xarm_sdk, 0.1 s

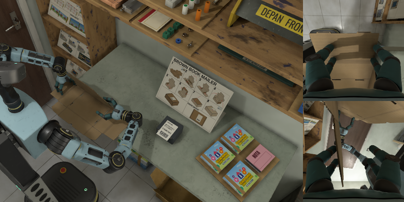R 427 -124 140, -20 98 -9, -91 -22 -34, 73, tips 19 -45 131, 19 44 131, -19 44 131, -19 -46 131. L 445 233 16, -1 0 -100, 100 0 -1, 90, tips 18 53 132, 19 -53 131, -19 -53 131, -19 53 131. Base. Camera -183 -880 1541, 48 33 -82, 61 -79 4
right.set_servo_cartesian([426.7, -124.3, 139.7, -104.4, 69.4, -1.9])
right.set_gripper_position(552)
right.move_thumb(18.5, -45.0, 131.1)
right.move_index(18.6, 43.8, 131.4)
right.move_middle(-18.6, 43.6, 131.3)
right.move_ring(-18.6, -45.6, 131.0)
left.set_servo_cartesian([444.6, 233.3, 15.5, -179.4, 0.0, 89.8])
left.set_gripper_position(686)
left.move_thumb(18.4, 53.2, 131.6)
left.move_index(18.6, -53.2, 131.5)
left.move_middle(-18.6, -53.5, 131.4)
left.move_ring(-18.6, 53.1, 131.1)
base.move(0.0, 0.0, 0.0)

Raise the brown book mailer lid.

right.set_servo_cartesian([470.5, -114.8, 160.4, -98.7, 86.7, -7.0])
right.set_gripper_position(572)
right.move_thumb(18.5, -45.8, 131.1)
right.move_index(18.6, 45.5, 131.4)
right.move_middle(-18.6, 45.3, 131.4)
right.move_ring(-18.6, -48.4, 130.7)
left.set_servo_cartesian([444.2, 233.8, 6.6, -179.9, -0.1, 90.2])
left.set_gripper_position(673)
left.move_thumb(18.6, 53.4, 131.8)
left.move_index(18.6, -51.2, 132.2)
left.move_middle(-18.6, -49.6, 132.3)
left.move_ring(-18.6, 52.3, 131.4)
base.move(0.0, -0.2, 0.0)
